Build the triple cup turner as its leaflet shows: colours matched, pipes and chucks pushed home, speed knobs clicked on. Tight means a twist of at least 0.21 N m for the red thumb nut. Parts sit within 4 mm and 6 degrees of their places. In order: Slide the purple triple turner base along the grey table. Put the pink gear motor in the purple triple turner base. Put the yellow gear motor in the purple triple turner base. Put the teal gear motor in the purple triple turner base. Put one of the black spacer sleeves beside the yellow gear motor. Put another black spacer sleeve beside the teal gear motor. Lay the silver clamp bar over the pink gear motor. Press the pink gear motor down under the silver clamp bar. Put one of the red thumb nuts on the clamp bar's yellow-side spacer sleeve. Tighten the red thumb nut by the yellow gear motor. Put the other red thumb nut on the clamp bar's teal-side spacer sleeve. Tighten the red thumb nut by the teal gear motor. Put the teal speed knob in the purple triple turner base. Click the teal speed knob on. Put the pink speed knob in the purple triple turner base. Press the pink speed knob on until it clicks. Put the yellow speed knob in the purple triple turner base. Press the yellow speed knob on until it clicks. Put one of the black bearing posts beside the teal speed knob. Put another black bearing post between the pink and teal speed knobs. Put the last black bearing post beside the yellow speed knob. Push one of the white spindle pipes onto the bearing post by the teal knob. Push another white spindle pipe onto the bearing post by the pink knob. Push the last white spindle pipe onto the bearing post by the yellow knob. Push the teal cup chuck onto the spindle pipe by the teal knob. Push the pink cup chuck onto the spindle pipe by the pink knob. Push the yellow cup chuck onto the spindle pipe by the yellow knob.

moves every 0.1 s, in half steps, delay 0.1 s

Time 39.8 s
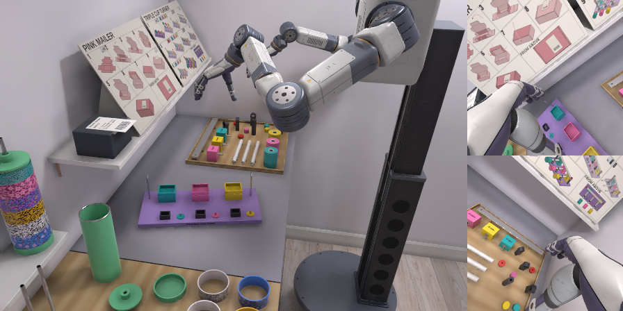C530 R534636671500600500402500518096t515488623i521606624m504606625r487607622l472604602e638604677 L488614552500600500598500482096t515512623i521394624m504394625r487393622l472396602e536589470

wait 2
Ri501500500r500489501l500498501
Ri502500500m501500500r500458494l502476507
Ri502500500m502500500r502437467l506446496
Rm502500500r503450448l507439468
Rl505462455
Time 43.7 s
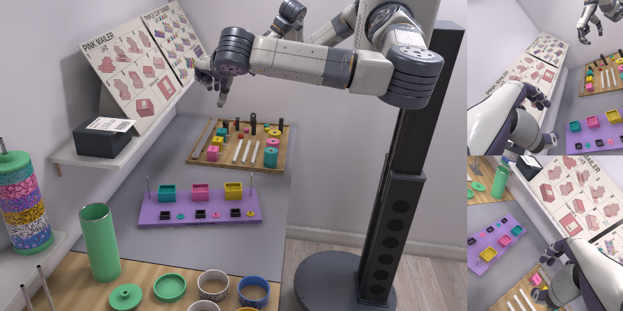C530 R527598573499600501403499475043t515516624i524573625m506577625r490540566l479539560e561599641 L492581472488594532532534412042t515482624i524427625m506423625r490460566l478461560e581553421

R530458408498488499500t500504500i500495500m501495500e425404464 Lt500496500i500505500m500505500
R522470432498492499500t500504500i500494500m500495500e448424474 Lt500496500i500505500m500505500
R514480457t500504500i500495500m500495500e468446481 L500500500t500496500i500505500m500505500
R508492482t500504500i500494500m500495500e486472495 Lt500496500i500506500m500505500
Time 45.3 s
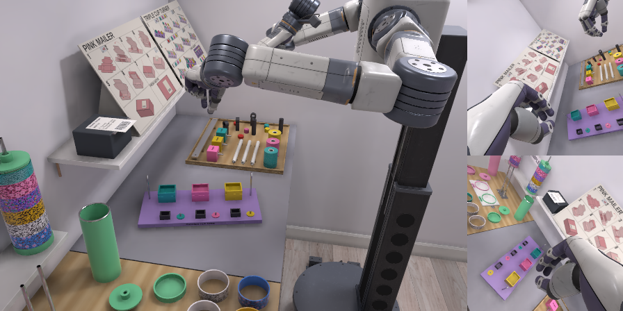C530 R528590528500600500406500467001t515538623i523555625m506554625r490540565l479539559e543583606 L487582446488594532532534411001t516462623i523446625m506446625r490460565l478461559e575553391

Rr500500501l500500501 Lr500500501l500500501 B500561499
B500554499
B500545500
B500531500
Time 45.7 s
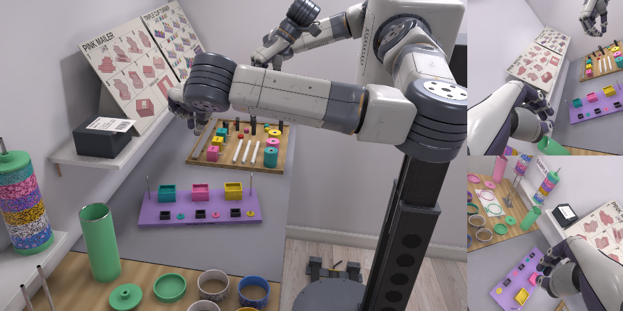C530 R523590504500600500406500467004t515537624i524556625m506556625r490540566l479539560e539583584 L482582422488594532531534411005t515463624i524443625m506444626r490460566l479461560e571553368

B500517500
hold
hold
hold
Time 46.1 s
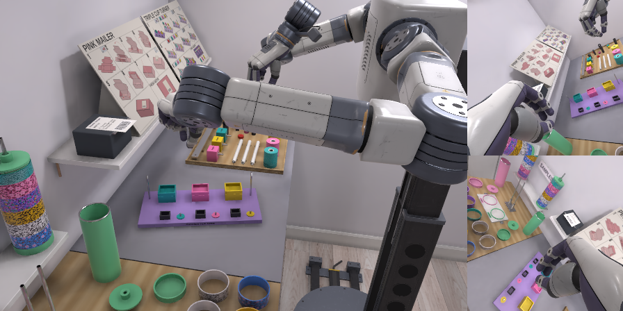C530 R522590498500600500406500467004t515537624i524556625m506556625r490540566l479539560e539583579 L481582415489594532531534412005t515463624i524443625m506444626r490460566l478461560e570553364

hold
hold
hold
hold
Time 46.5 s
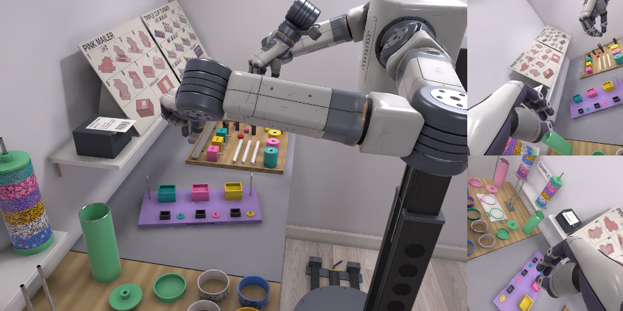C530 R522590499500600500406500467004t515537624i524556625m506556625r490540566l479539560e539583580 L481582416488594532531534411005t515463624i524443625m506444626r490460566l478461560e570553364

hold
hold
hold
hold
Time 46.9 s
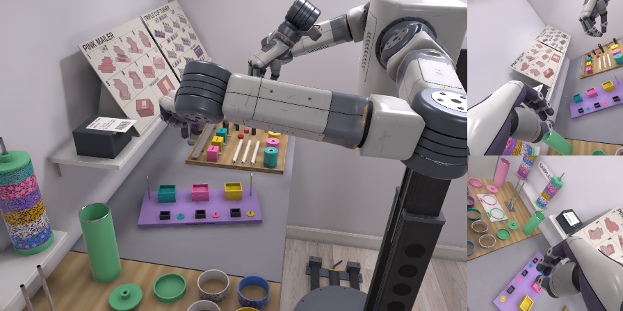C530 R522590499500600500406500467004t515537624i524556625m506556625r490540566l479539560e539583579 L481581417488594532531534411005t515463624i524443625m506444626r490460566l478461560e570553364

hold
R499504498 L499504498
R500510500e500510500 L500510500e500510500
R500520502e500520500 L500518502e500520500
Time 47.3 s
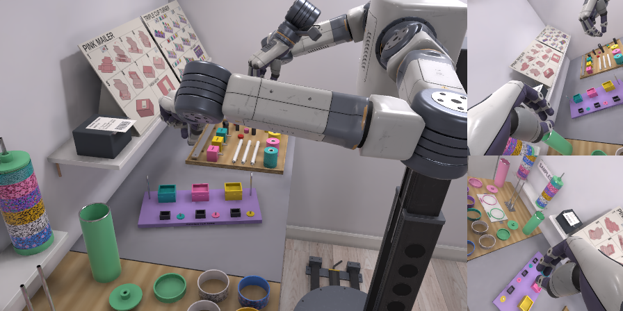C530 R522590498500600500406500467004t515537624i524556625m506556625r490540566l479539560e539583580 L481582416488594532531534411005t515463624i524443625m506444626r490460566l478461560e570553364

R500528502e500530498 L500528502e500530500
R500534500e500536498 L500534500e500536500
R499542498e500542500 L499544498e500542500
R499550498e501546502 L499550498e500546500
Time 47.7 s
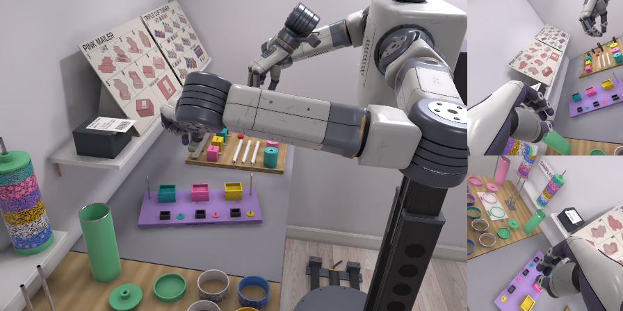C530 R522596499500600500406500467004t515537624i524556625m506556625r490540566l479539560e539590579 L481587416488594532531534411005t515463624i524443625m506444626r490460566l478461560e570560364

R500558500e503552503 L500556500e500548500
R500558502e503554503 L500556502e500548500
R500554502e502554501 L500554502e500548500
R500550500e500550500 L500550500e500550500
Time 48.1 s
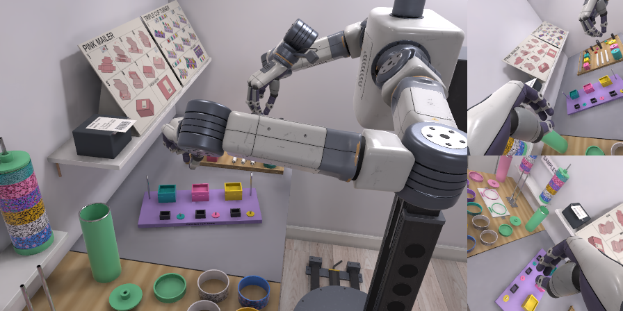C530 R522607499500600500406500467004t515537624i524556625m506556625r490540566l479539560e539600580 L481598416489594532531534411005t515463624i524443625m506444626r490460566l478461560e570569364

R499546498e499548498 L499546498e500550500
R499546498e500546500 L499546498e500548500
R500544500e500546500 L500546500e500546500
R500548500e500546500 L501548502e500546500
